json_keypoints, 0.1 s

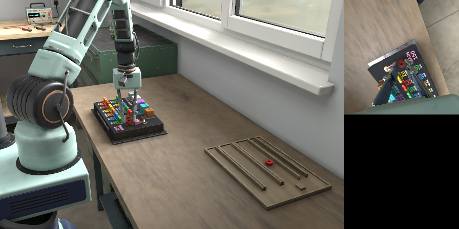R 352 383 86, 0 1 -100, -97 22 1, 24. Base. Camera -15 -785 645, 39 82 -41, 91 -42 0
{"arm": {"points": [352.1, 381.7, 205.8, 372.8, 378.2, 85.6, 330.3, 387.9, 85.9]}, "base": [0.0, 0.0, 0.000]}

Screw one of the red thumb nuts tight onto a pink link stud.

{"arm": {"points": [351.6, 381.7, 205.9, 367.4, 369.3, 85.9, 335.5, 394.9, 86.0]}, "base": [0.0, 0.1, 0.000]}
